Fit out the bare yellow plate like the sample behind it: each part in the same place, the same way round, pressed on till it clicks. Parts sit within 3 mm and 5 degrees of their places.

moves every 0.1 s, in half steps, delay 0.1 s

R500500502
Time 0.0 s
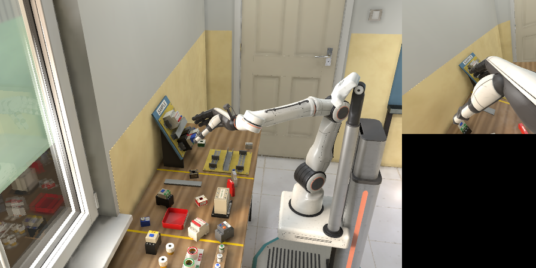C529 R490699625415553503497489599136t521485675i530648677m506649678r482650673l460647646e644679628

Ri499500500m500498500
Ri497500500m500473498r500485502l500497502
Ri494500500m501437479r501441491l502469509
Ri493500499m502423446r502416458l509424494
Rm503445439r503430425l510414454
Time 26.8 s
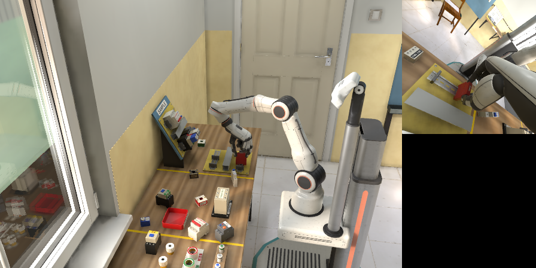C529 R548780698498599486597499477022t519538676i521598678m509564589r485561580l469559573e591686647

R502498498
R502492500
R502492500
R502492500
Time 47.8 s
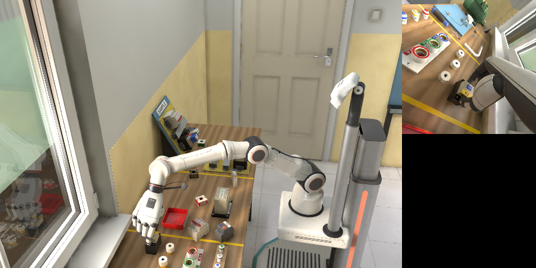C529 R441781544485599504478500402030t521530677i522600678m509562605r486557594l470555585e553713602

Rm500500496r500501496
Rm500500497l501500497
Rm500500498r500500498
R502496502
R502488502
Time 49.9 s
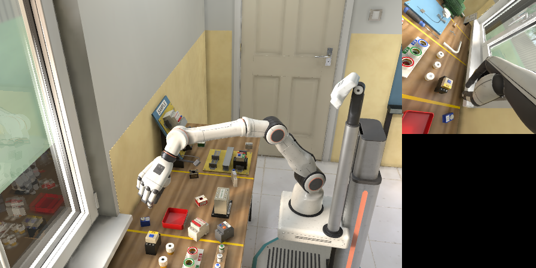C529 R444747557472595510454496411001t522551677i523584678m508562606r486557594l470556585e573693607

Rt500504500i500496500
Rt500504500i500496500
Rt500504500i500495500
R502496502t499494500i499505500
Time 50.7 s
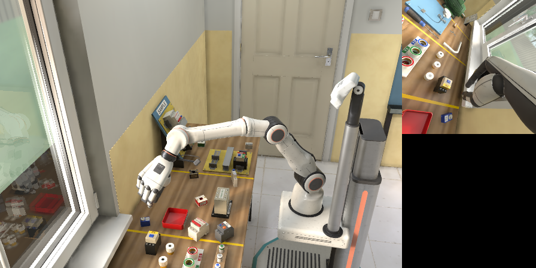C529 R444746556470595511456496410008t521545677i522587678m508562606r486557594l470556585e573692607

R510492461515478529500t500482500i499518500
R503510456511478514500i499513500
R496530464503482487500
R493540477494488464500
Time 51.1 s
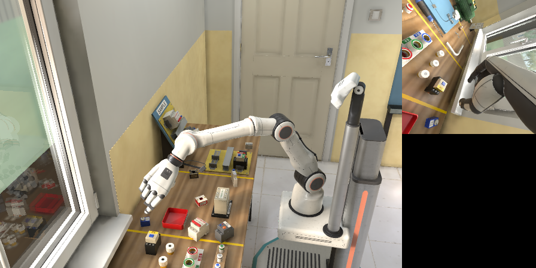C529 R444744549451586513470498405041t521523677i521610678m508562606r486557594l470556585e579689606

R491556488490492457500
R492568494489494459500
R495578497491496469500
R498574500494500483500
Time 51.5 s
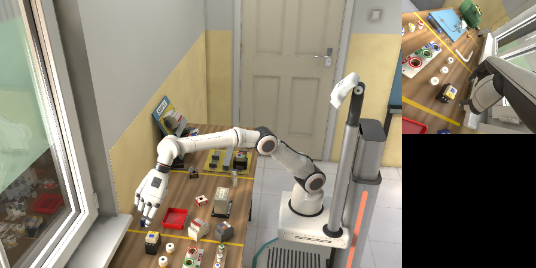C529 R443757544476597506477500403044t521521677i521612678m508562606r486557594l470556585e560705602

R502554502498500492500
R502532502499500496500
R502514502
R502504502
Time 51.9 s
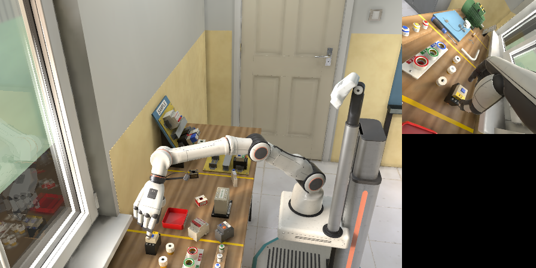C529 R443770544485599504478500402044t521521677i521612678m508562606r486557594l470556585e555710602

R502498502
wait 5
R503496503
hold
hold
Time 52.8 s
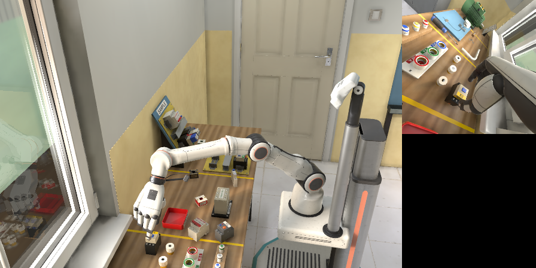C529 R443771544485599504478500403044t521521677i521612678m508562606r486557594l470556585e555710602

hold
R500510498t500506500i500496500
R495524497t500508500i500495500
R495536497i500495500
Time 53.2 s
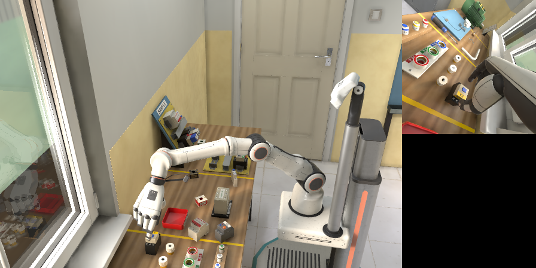C529 R443772544485599504478500403040t521524677i521610678m508562606r486557594l470556585e555710602

R496536499t500505500i500495500
R496528501t500504500i500495500
R498520502t500504500i500495500
R500510502t500504500i500494500
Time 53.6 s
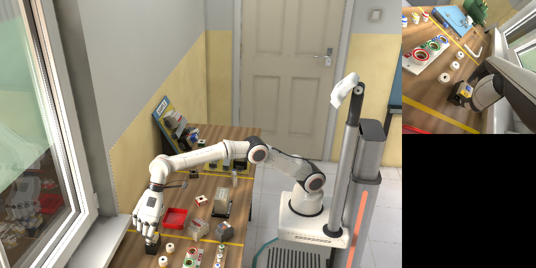C529 R441780544485599504478500402031t521531677i522604678m508562605r486557594l470556585e553713601

Rt500499500i500494500
R502498502i500494500
Rt500501500i499499500
Rt500508499i500493499m500500498r500500498l501500499
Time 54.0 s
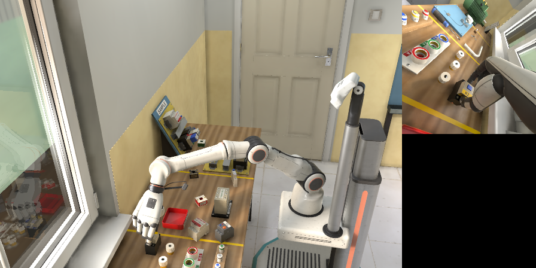C529 R441781544485599504478500403029t521531677i522599679m508562605r486557594l470556585e553713601

Rt501508499m500500497r500500497l501500497
Rt501509498i501492498m500500496r500500496
R502498500t501509498i501493498m500500496r499501496l500501497
R502496500t501510498i501492498m500500496l500501497
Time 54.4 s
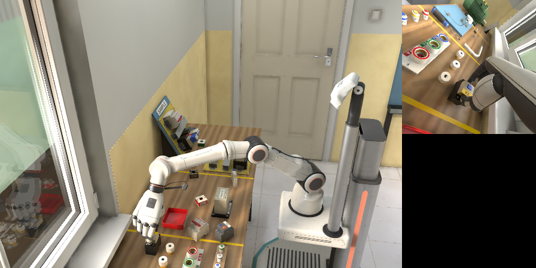C529 R441781544485599504478500403024t521534676i522596678m509562602r486557591l470556582e553713602

Rt501511498i501491498m500500497r500501497
R502494502i501490498m500500497r500501497l500500498
Rt501512498i501489498l500500498
Rt501513498i501488498m500501498r500501498
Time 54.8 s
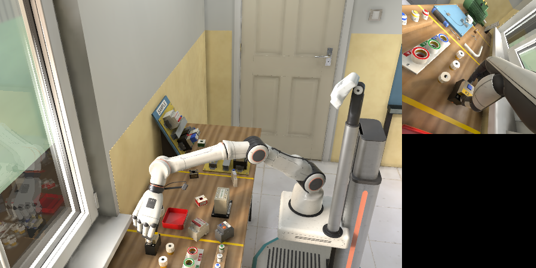C529 R441781544485599504478500403023t522535676i522596678m509562597r486558587l469557579e553713601

Rt500514497i501487497m500501498r500501498l501500498
Rt501515497i502486497
R502494502t501516497i502485496m500500498r499501498l501501498
R502488502
R505476503t501517496i502483495m500500498r500501498
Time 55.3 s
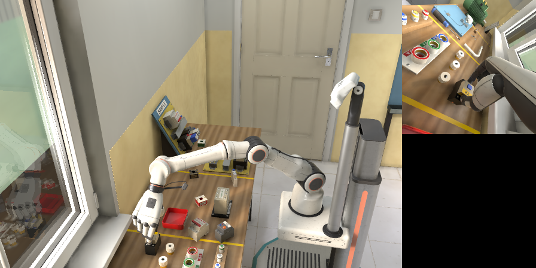C529 R441781544485599504478500403023t521535677i522596678m509563595r486559584l470558576e553713602

R514452517501500504500t501519495i502482495l500500499
R527432537502500508500
R538428559503500512500t501521495i502480495m500501498r499501498l500501499
R545440574504500516500
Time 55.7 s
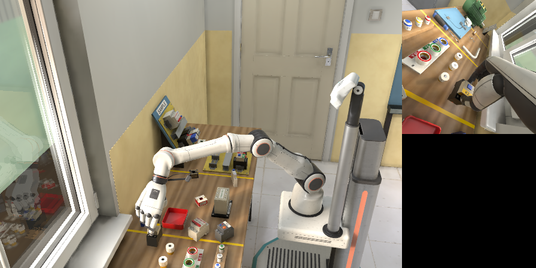C529 R444770549481598504478500403023t521536676i522596678m509563593r486560583l469558575e558706604

R553452589506500519500t502522494i503478494m500501498l500501498
R559460599508500519500t502523494m500500498r500500498
R561468607510504518500
R564474611510508516500
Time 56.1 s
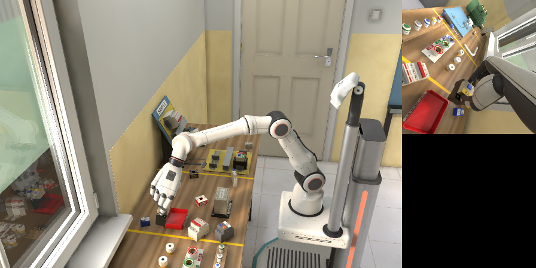C529 R455761569466594509477501403023t522536676i522596678m509564590r485560580l469559573e578688612

R563480609509514514500
R564484611507520513500
R564484611504526509500
R564484611504530507500
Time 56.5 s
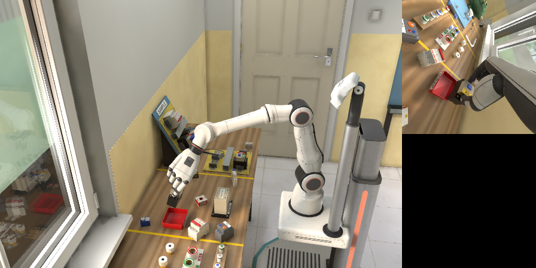C529 R468757594457588517465501406023t522536676i522596678m509564590r486560580l469559573e602678619

R563484609503532505500
R564486611500534502500
R563486609500536500500
R563486609500536498500
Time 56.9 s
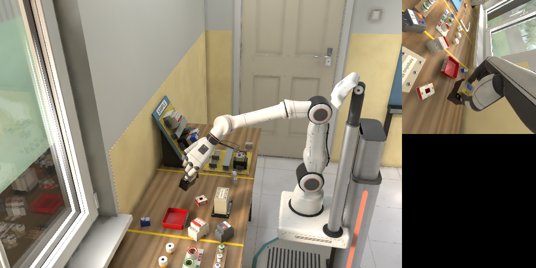C529 R482754618458587527444499417023t522536676i522596678m509564590r486560580l469559573e623676620

R563486609500536498500
R564486611500536498500
R565488608500536498500
R565488608500538498500
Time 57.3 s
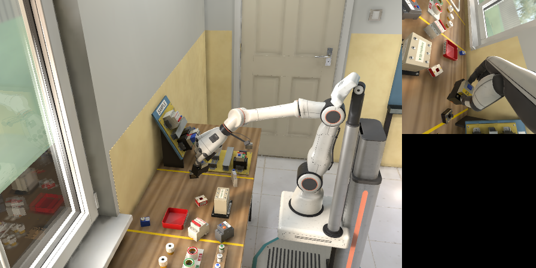C529 R497752642466587535424497435023t522536676i522596678m509564590r486560580l469559573e637677616

R567488606499538496500
R567488608497538495500
R567488608496538493500
R570490609494540491500
